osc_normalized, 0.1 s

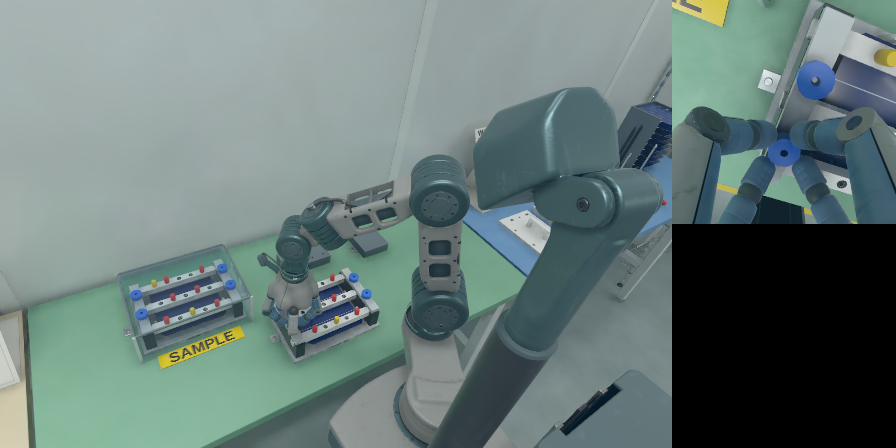R 393 148 93, 0 0 -100, -44 -90 0, 25, tips 0 -21 156, 20 0 156, 0 23 157, -24 0 157. Base. Camera -150 453 921, 62 -45 -64, -52 -85 10

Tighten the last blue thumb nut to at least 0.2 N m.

[-0.001, -0.003, 0.011, 0.000, 0.000, 0.000, 0.62, 0.000, 0.000, 0.000, 0.000, 0.000, 0.000, 0.000, 0.000, 0.000, 0.000, 0.000, 0.000, 0.000, 0.000, 0.000]
